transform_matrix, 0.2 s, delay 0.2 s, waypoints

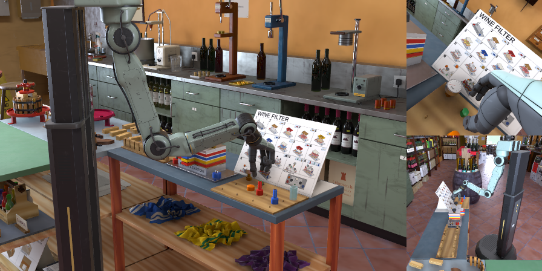R 586 191 68, 2 5 -100, 64 76 5, 51, tips 19 21 149, 31 91 150, 8 91 150, -13 49 79. Base. Camera 353 -1784 763, 0 96 -27, 100 0 -1
matrix: -0.765 0.644 0.025 0.586 0.644 0.763 0.047 0.191 0.012 0.052 -0.999 0.068; gripper: 0.051; thumb: 0.019 0.021 0.149; index: 0.031 0.091 0.150; middle: 0.008 0.091 0.150; ring: -0.013 0.049 0.079
base: 0.000 0.000 0.000

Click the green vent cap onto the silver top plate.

matrix: -0.766 0.642 0.030 0.588 0.643 0.765 0.044 0.189 0.005 0.053 -0.999 0.051; gripper: 0.052; thumb: 0.018 0.020 0.149; index: 0.031 0.092 0.150; middle: 0.008 0.092 0.150
